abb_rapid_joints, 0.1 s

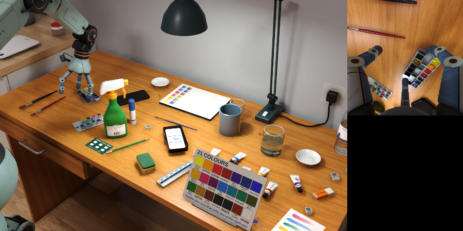R joints -10 56 73 9 59 28, 511 139 787, -28 11 -95, 88 -37 -30, 108, tips 0 -62 147, 54 31 147, -54 31 147. Torso joints 271. Base. Camera -443 -1009 1615, 68 47 -56, 56 -83 -1
MoveAbsJ [-10.4,55.6,72.5,8.7,59.3,27.9], vmax, fine, tool0;
g_MoveTo 108.2;
Set_thumb [0.0,-62.2,147.0];
Set_index [53.7,30.8,147.1];
Set_middle [-53.7,31.3,146.9];
Set_torso [271.2];
Set_base [0.0,0.0,0.0];

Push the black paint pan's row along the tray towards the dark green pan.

MoveAbsJ [-10.3,56.4,72.2,8.8,58.7,27.9], vmax, fine, tool0;
g_MoveTo 108.8;
Set_thumb [0.0,-62.4,147.0];
Set_index [54.1,31.0,147.1];
Set_middle [-53.8,31.1,146.9];
Set_base [0.1,0.0,0.0];
